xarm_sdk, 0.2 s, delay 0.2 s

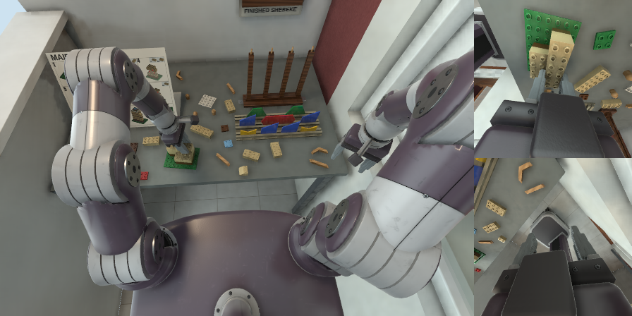R 280 -343 219, 1 0 -100, -58 -82 0, 71. L 451 164 67, -2 -20 -98, 99 -14 1, 30. Base. Camera 4 -5 786, 47 -3 -88, -6 -100 0
right.set_servo_cartesian([280.0, -342.8, 219.1, -179.8, -0.7, -35.2])
right.set_gripper_position(638)
left.set_servo_cartesian([450.7, 163.8, 66.8, 179.5, 11.5, 81.6])
left.set_gripper_position(276)
base.move(0.0, 0.0, 0.0)

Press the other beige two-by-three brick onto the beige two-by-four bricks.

right.set_servo_cartesian([281.0, -342.4, 219.4, -179.9, -0.7, -35.2])
left.set_servo_cartesian([449.9, 163.7, 65.8, 179.6, 12.0, 81.6])
left.set_gripper_position(411)
base.move(0.1, 0.0, 0.0)
